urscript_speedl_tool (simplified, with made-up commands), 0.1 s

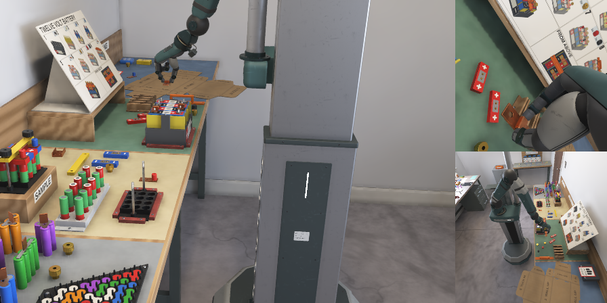R -200 462 1818, 2 96 28, -100 0 6, 8, tips 16 30 124, 16 60 126, 7 44 63. Base. Camera 1431, 1 37 93, 100 -4 0

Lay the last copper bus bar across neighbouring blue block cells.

speedl(in_tool([0.000, 0.000, 0.000, 0.00, 0.00, 0.00]), a=5)
rq_move(255)
set_thumb([0.000, 0.000, 0.000])
set_index([0.000, 0.000, 0.000])
set_middle([0.000, 0.000, 0.000])
set_base([-0.080, 0.000, 0.00])
